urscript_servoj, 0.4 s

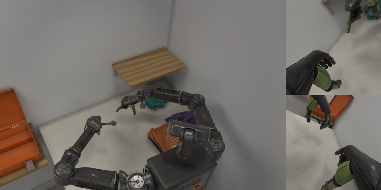R joints 91 23 -87 78 94 -50 -6, 580 18 171, 7 11 -99, 51 85 13, 71, tips 15 -12 123, 15 105 124, 6 43 74, -10 40 66, -22 40 60. L joints 104 60 -102 111 69 -53 42, 528 224 168, 10 -2 -100, -95 29 -10, 50, tips 15 -14 125, 21 -79 125, 4 -80 125, -13 -79 122, -27 -82 109. Torso joints 364. Base. Camera -450 496 1429, 62 -36 -70, -46 -89 5
servoj([1.5919, 0.4064, -1.5101, 1.3548, 1.6456, -0.8663, -0.1092]) # right
rq_move(66) # right
set_thumb([0.015, -0.012, 0.123]) # right
set_index([0.015, 0.105, 0.124]) # right
set_middle([0.006, 0.043, 0.074]) # right
set_ring([-0.010, 0.040, 0.066]) # right
set_little([-0.022, 0.040, 0.060]) # right
servoj([1.8199, 1.0486, -1.7831, 1.9345, 1.2076, -0.9323, 0.7408]) # left
rq_move(122) # left
set_thumb([0.015, -0.014, 0.125]) # left
set_index([0.021, -0.079, 0.125]) # left
set_middle([0.004, -0.080, 0.125]) # left
set_ring([-0.013, -0.079, 0.122]) # left
set_little([-0.027, -0.082, 0.109]) # left
set_torso([0.364])
set_base([0.000, 0.000, 0.0000])

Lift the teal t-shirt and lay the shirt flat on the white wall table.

servoj([1.5893, 0.4023, -1.5087, 1.3461, 1.6486, -0.8676, -0.1152]) # right
set_index([0.015, 0.106, 0.124]) # right
set_middle([0.006, 0.043, 0.075]) # right
set_ring([-0.010, 0.040, 0.067]) # right
set_little([-0.021, 0.040, 0.060]) # right
servoj([1.8171, 1.0453, -1.7843, 1.9277, 1.2092, -0.9299, 0.7379]) # left
set_index([0.021, -0.080, 0.126]) # left
set_middle([0.004, -0.080, 0.126]) # left
set_base([0.000, 0.000, 0.0001])
